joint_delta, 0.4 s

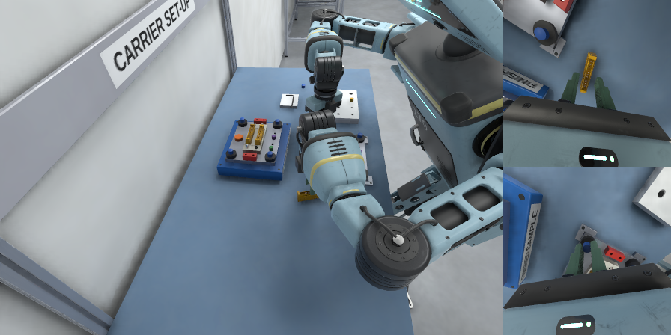R joints 121 46 -92 133 -89 89 -31, 365 -165 59, 0 -1 -100, -87 -49 0, 15. L joints 111 30 -82 114 86 -96 -88, 436 93 54, -1 -1 -100, -16 99 -1, 30. Torso joints 385. Base. Camera 553 613 670, 6 -70 -71, -100 0 -9

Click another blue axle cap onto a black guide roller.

R498488502503501499514485 B500500500
